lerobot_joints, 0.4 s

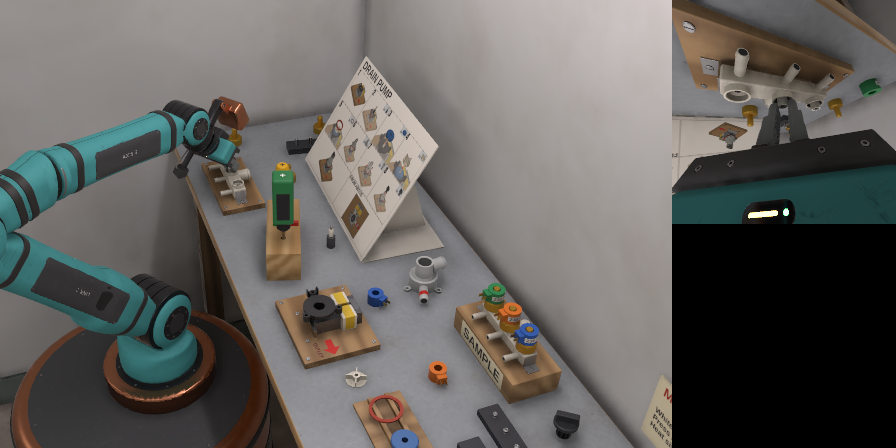R joints -10 -44 145 -1 41 1, 360 53 67, 61 10 -79, -17 99 0, 13. Camera -685 -1194 1112, 60 53 -60, 67 -74 2
{"j1.pos": -10.3, "j2.pos": -44.2, "j3.pos": 144.7, "j4.pos": -0.6, "j5.pos": 41.2, "j6.pos": 0.8, "grip.pos": 12}

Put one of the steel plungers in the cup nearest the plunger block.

{"j1.pos": -10.2, "j2.pos": -44.2, "j3.pos": 144.2, "j4.pos": -0.5, "j5.pos": 41.7, "j6.pos": 0.7, "grip.pos": 22}
